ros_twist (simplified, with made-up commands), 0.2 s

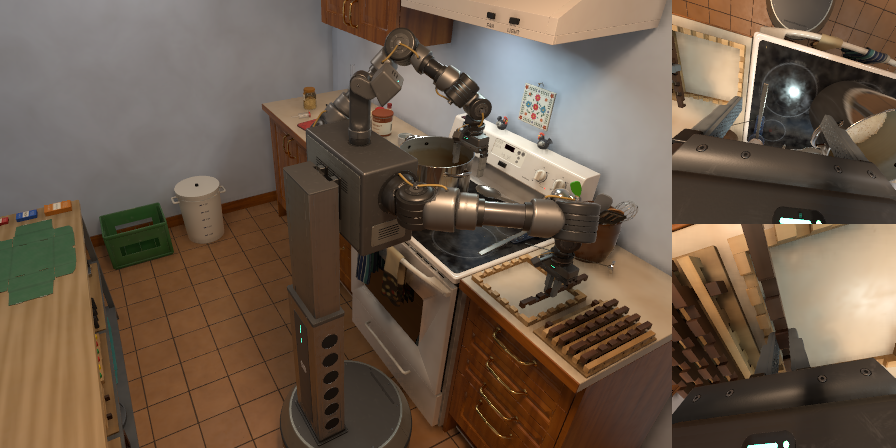R 520 -407 980, -1 0 -100, 2 100 0, 15. L 456 -30 1271, 0 0 -100, 0 100 0, 110. Base. Camera -608 -1103 2000, 39 74 -55, 88 -47 -1

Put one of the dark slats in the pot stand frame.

right_twist: {linear: {x: -0.015, y: 0.266, z: -0.018}, angular: {x: 0.00, y: 0.00, z: 0.00}}
right_gripper: {position: 0.000}
left_twist: {linear: {x: 0.000, y: 0.000, z: 0.000}, angular: {x: 0.00, y: 0.00, z: 0.00}}
left_gripper: {position: 0.110}
cmd_vel: {linear: {x: 0.000, y: 0.000}, angular: {z: 0.00}}
